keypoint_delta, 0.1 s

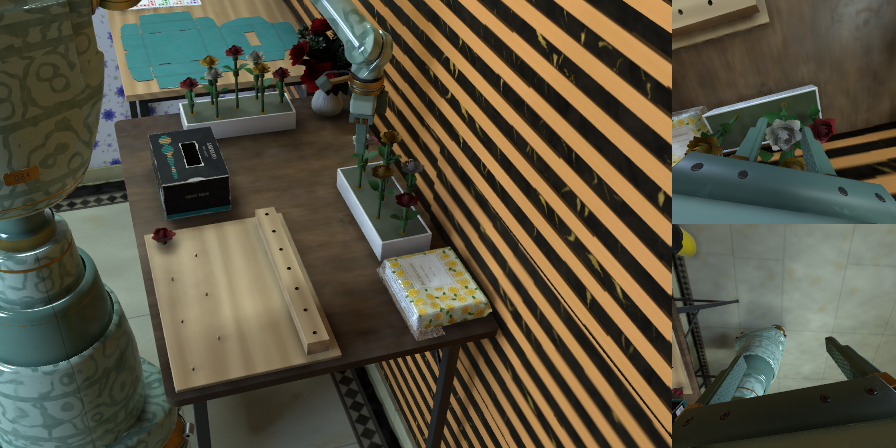R -632 757 746, 0 100 0, -83 0 -55, 110. L 86 872 1372, 0 100 0, 15 0 99, 46. Base. Camera 1040, 2 62 78, 100 -4 0

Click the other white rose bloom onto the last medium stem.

R500500500 L499508500498501489502501513 B500500500
